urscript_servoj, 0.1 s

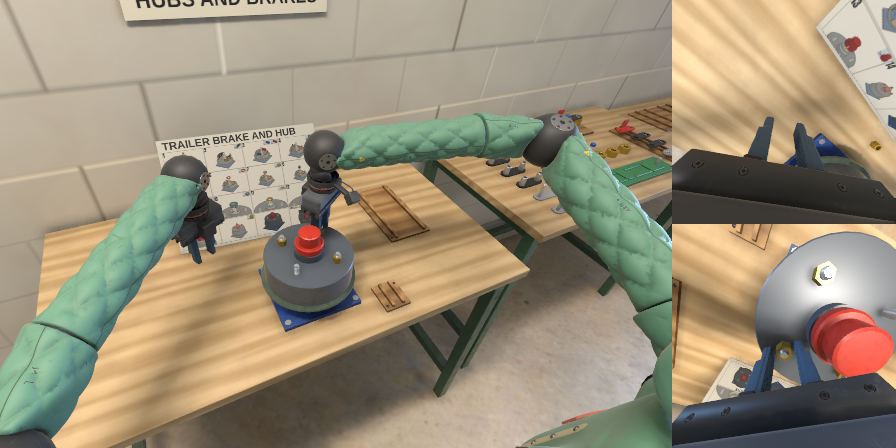R joints 108 10 -96 90 -73 86 -142, 730 193 151, 1 1 -100, -65 76 0, 29. L joints 99 65 -90 100 95 -98 -113, 761 466 122, 0 0 -100, 53 -85 0, 29. Torso joints 493. Base. Camera 98 456 757, 68 -33 -66, -39 -92 6
servoj([1.8806, 0.1684, -1.6812, 1.5695, -1.2797, 1.5023, -2.4733]) # right
rq_move(188) # right
servoj([1.7343, 1.1392, -1.5621, 1.7507, 1.6607, -1.7070, -1.9640]) # left
rq_move(187) # left
set_torso([0.493])
set_base([0.000, 0.000, 0.0000])

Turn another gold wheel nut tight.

servoj([1.8810, 0.1687, -1.6810, 1.5698, -1.2786, 1.5038, -2.4734]) # right
rq_move(255) # right
set_base([0.000, 0.000, 0.0002])
